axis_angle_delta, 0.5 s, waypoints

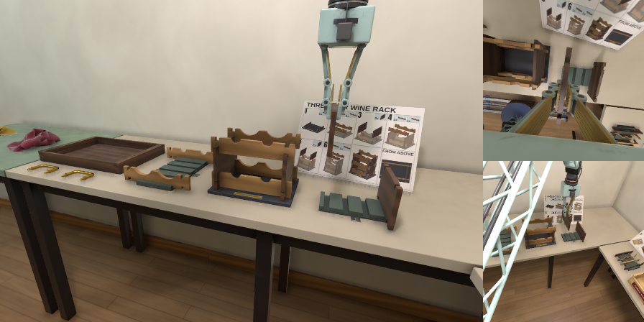R 826 -530 280, 1 -1 -100, 1 -100 1, 11. Base. Camera 80 -531 377, 89 32 -33, 34 -94 1

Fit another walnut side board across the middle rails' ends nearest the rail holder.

position: 1.4 18.0 6.0; rotation: 0.83 0.56 0.03 0.9; gripper: 0.0
base: 0.0 0.0 0.0
